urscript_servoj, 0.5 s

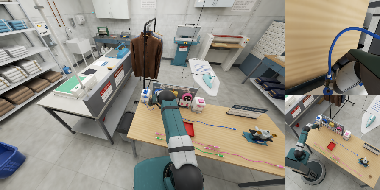R joints -1 69 76 -1 -110, 762 -24 882, 65 -55 -52, 12 75 -65, 3, tips 14 33 124, 19 58 125, 7 45 63. Torso joints 769. Base. Camera 22 167 1726, 72 -5 -69, -7 -100 0
servoj([-0.0188, 1.2013, 1.3250, -0.0188, -1.9195])
rq_move(246)
set_thumb([0.014, 0.033, 0.124])
set_index([0.019, 0.058, 0.125])
set_middle([0.007, 0.045, 0.063])
set_torso([0.769])
set_base([0.000, 0.000, 0.0000])

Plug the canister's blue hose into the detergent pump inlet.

servoj([-0.0104, 1.2318, 1.2433, 0.0416, -1.9381])
rq_move(255)
set_thumb([0.019, 0.066, 0.108])
set_index([0.023, 0.026, 0.107])
set_middle([0.006, 0.044, 0.063])
